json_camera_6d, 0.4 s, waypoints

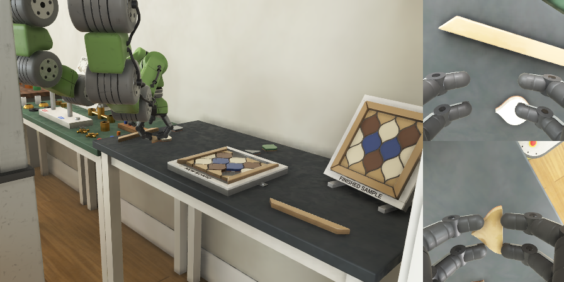R -198 -7 1403, -3 96 29, -99 2 -16, 16, tips 18 -16 130, 18 15 130, -18 15 130, -18 -16 131. L -269 -59 1575, -3 96 28, 35 -25 90, 47, tips 18 31 131, 18 -31 131, -18 -31 131, -18 32 130. Base. Camera 463, 3 -96 -29
{"right": {"position": [-0.198, -0.007, 1.403], "rotation": [0.156, 0.291, -0.944, -0.987, 0.018, -0.157], "gripper": 0.016, "thumb": [0.018, -0.016, 0.130], "index": [0.018, 0.015, 0.130], "middle": [-0.018, 0.015, 0.130], "ring": [-0.018, -0.016, 0.131]}, "left": {"position": [-0.269, -0.059, 1.575], "rotation": [-0.935, -0.128, 0.330, 0.353, -0.252, 0.901], "gripper": 0.047, "thumb": [0.018, 0.031, 0.131], "index": [0.018, -0.031, 0.131], "middle": [-0.018, -0.031, 0.131], "ring": [-0.018, 0.032, 0.130]}, "base": [0.000, 0.000, 0.000]}

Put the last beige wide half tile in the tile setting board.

{"right": {"position": [-0.144, -0.002, 1.394], "rotation": [-0.296, 0.266, -0.917, -0.955, -0.106, 0.277], "gripper": 0.000, "thumb": [0.018, -0.014, 0.128], "index": [0.018, 0.010, 0.128], "middle": [-0.018, 0.010, 0.128], "ring": [-0.018, -0.008, 0.127]}, "left": {"position": [-0.183, -0.040, 1.593], "rotation": [-0.935, -0.124, 0.331, 0.353, -0.257, 0.900], "gripper": 0.046, "thumb": [0.018, 0.031, 0.131], "index": [0.018, -0.031, 0.131], "middle": [-0.018, -0.031, 0.131], "ring": [-0.018, 0.032, 0.131]}, "base": [0.000, 0.000, 0.000]}
